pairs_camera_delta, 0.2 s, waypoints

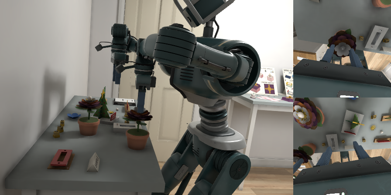R -133 -77 1129, -10 98 20, -25 -22 94, 68. L -22 35 916, -9 98 20, -7 -20 98, 47. Base. Camera 367, 9 -98 -20

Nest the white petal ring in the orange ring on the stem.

L: position x=+0 y=+0 z=+0 grip=+8 | base forward=+0 left=+0 turn_left=+0.0
